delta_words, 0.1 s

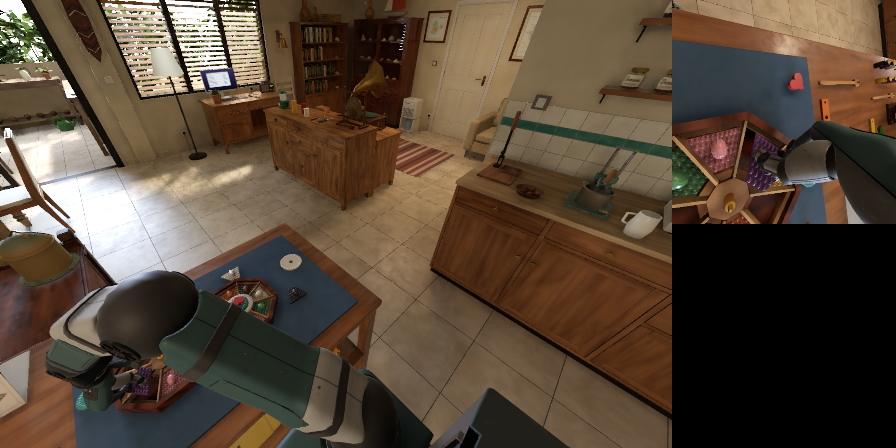R -535 712 259, -10 77 63, -32 58 -75, 0, tips 53 46 117, 20 45 119, 5 40 64. Base. Camera 1650, 0 61 79, 100 0 0

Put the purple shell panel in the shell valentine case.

R right 5 down 7 near 2 tipaway 0t496502501i500499500m500500500 B500500500
